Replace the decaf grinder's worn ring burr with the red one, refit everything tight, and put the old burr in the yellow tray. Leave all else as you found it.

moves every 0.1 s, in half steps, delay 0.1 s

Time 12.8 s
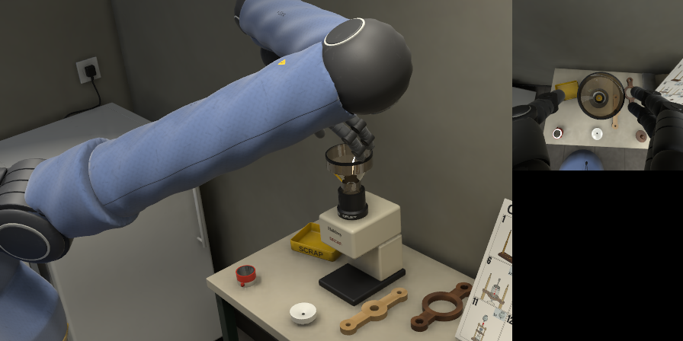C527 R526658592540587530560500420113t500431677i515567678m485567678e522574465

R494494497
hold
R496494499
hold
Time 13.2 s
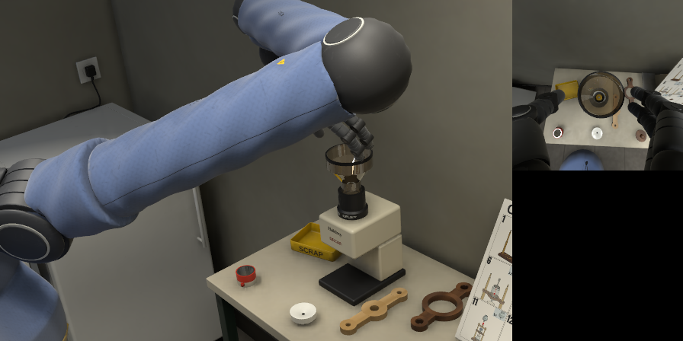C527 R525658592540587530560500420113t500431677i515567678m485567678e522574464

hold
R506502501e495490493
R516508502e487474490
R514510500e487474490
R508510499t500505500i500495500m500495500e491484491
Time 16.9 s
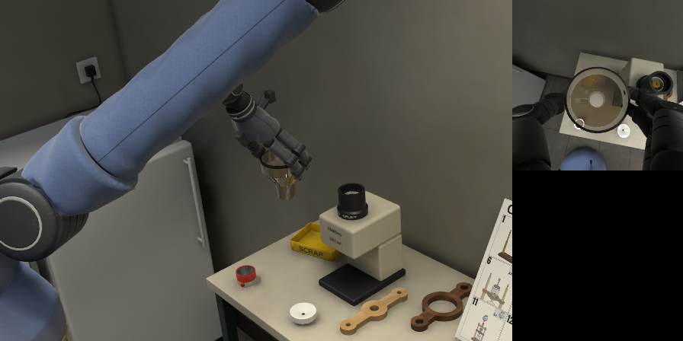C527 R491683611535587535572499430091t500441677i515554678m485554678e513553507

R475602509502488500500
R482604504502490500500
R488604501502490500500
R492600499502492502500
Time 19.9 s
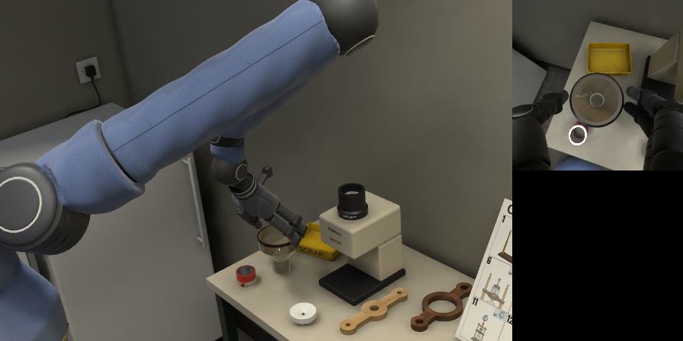C527 R486721614530587540575504434091t500442677i515556678m485556678e521573524

R508408497519578536500i500495500m500495500
R511418495519586540500t500502500
R515424492519590540500t500504500i500496500m500496500
R519432490521592538500t500502500
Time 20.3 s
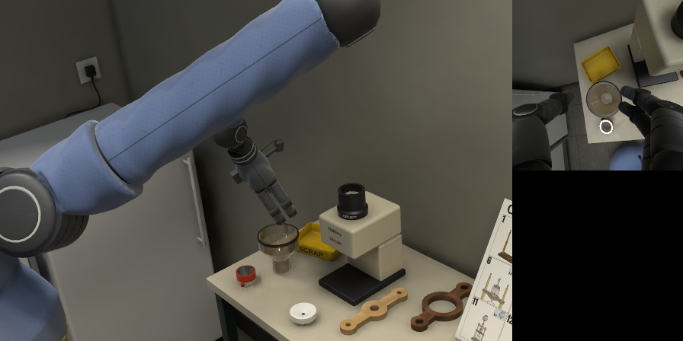C527 R488699613527589536520531407075t500451677i515548678m485548678e520565507

R523436489523592535500t500505500i500495500m500495500
R529442486524592533500t500499500i500499500m500499500
R532448482524592531500t500499500i500501500m500501500
R538454479524594529500
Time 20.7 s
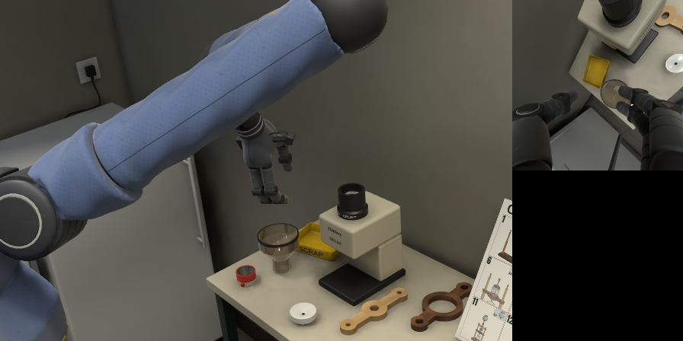C527 R493688611527590534458543420068t500454677i515545678m485545678e521566498

R542458479526594529500
R545466476526592529500e516538452
R549472476524592529500e519542455
R553478475514592532500
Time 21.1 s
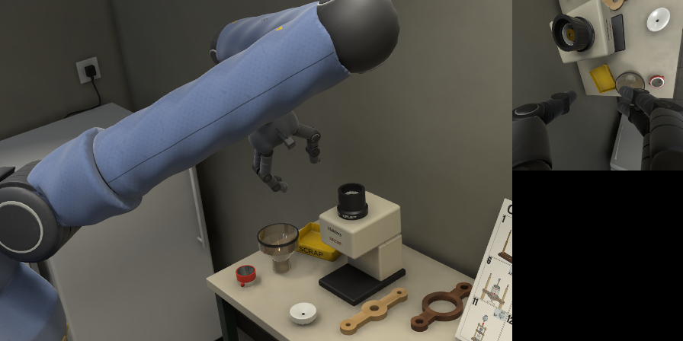C527 R504679605530590532408536485072t500452677i515546678m485547678e524572485

R555484475507592537500e494490481
R559490474495590541500e489474491
R563492472487588544500e493484507
R569500471483586542500e481458525
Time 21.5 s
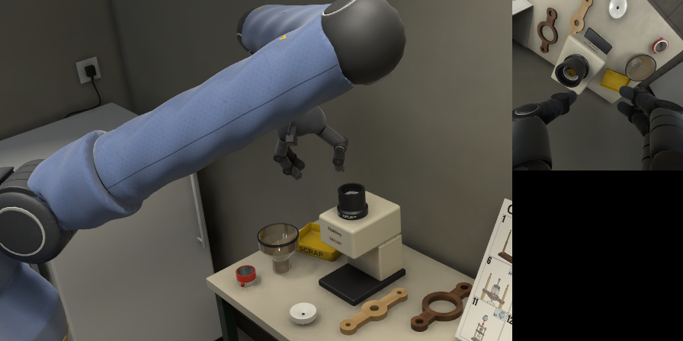C527 R515677600522596519410512543072t500452677i515546678m485547678e523570482

R571506469480580537500e471438538
R551504475485556522500e484464530
R528508484493532511500e502502516
R511512491498516502500e509516507
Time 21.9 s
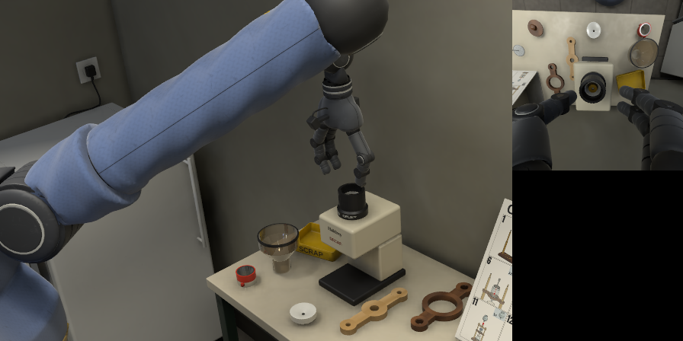C527 R528678594500600501448500585072t500452677i515546678m485547678e519562487

R503516494500510500500
R500510498
hold
hold
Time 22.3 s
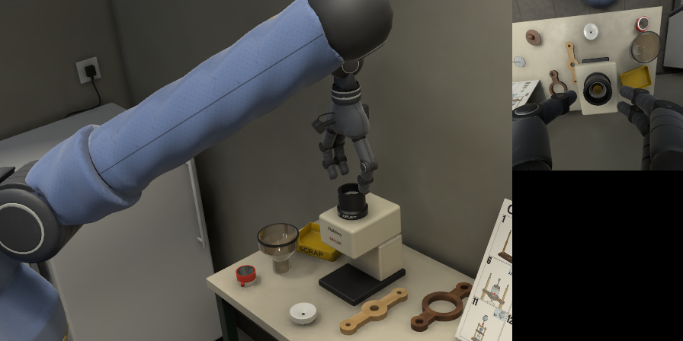C527 R530681593499600500454500589072t500452677i515546678m485547678e520564487

hold
R496514497
R498530496t500504500i500496500m500496500
R498538496t500505500i500495500m500495500
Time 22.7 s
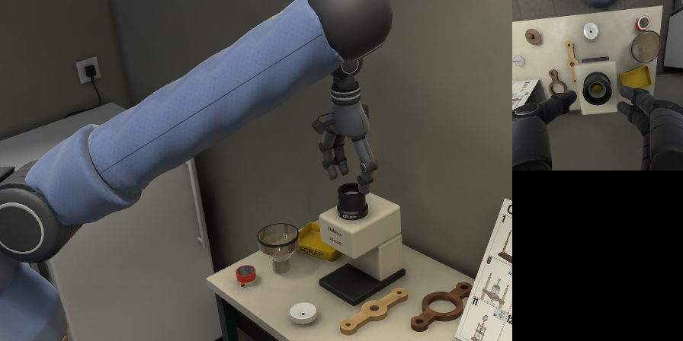C527 R529684593500600500454500589072t500452677i515546678m485547678e521566488

R498536498t500505500i500495500m500495500
R496530499t500505500i500495500m500495500
R496520499500500498500t500505500i500495500m500495500
Rt500505500i500495500m500495500
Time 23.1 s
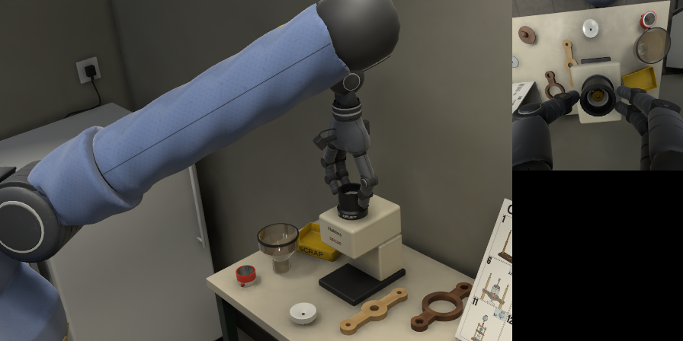C527 R530691593500600500454500589061t500458677i515541678m485541678e523569489

R498498498t500506500i500495500m500495500
Rt500501500i500495500m500495500
Ri500499500m500495500
Rt500506498i500497499m500497499
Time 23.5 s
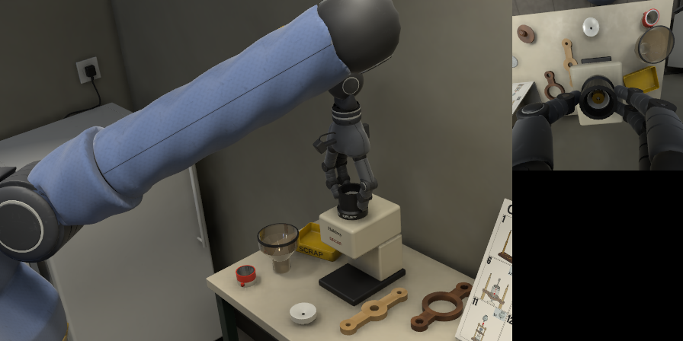C527 R530692593500600500454500589053t500461677i515536678m485535678e523569489

Rt500517496i500490498m500491498
Rt500525493i500483496m500484496
R496496499t500527492i500481495m500482495
R496496499500494500500i500480495m500481495
R496496499500460500500
